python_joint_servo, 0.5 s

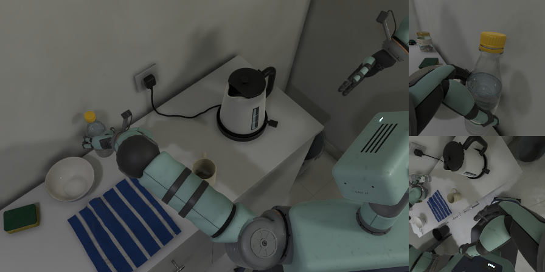R joints 86 58 -36 102 -79 104 -95, 385 -46 414, -60 79 -12, 28 7 -96, 53, tips 13 7 105, 18 72 105, 3 72 105. L joints -65 139 20 90 -157 57 10, 492 636 112, 73 26 -64, 33 -94 0, 74, tips 13 4 104, 18 -83 105, 3 -83 105. Torso joints 225. Camera -175 359 1163, 51 -5 -86, -9 -100 0
right.servo_j([1.494, 1.008, -0.634, 1.779, -1.385, 1.824, -1.651])
right.gripper.move(0.053)
right.move_thumb(0.013, 0.007, 0.105)
right.move_index(0.018, 0.072, 0.105)
right.move_middle(0.003, 0.072, 0.105)
left.servo_j([-1.128, 2.425, 0.346, 1.577, -2.734, 0.989, 0.167])
left.gripper.move(0.074)
left.move_thumb(0.013, 0.004, 0.104)
left.move_index(0.018, -0.083, 0.105)
left.move_middle(0.003, -0.083, 0.105)
torso.move(0.225)

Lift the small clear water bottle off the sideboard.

right.servo_j([1.490, 1.007, -0.635, 1.780, -1.385, 1.822, -1.652])
right.move_thumb(0.013, 0.006, 0.105)
right.move_middle(0.003, 0.073, 0.105)
left.servo_j([-1.154, 2.474, 0.311, 1.545, -2.719, 0.941, 0.247])
torso.move(0.226)
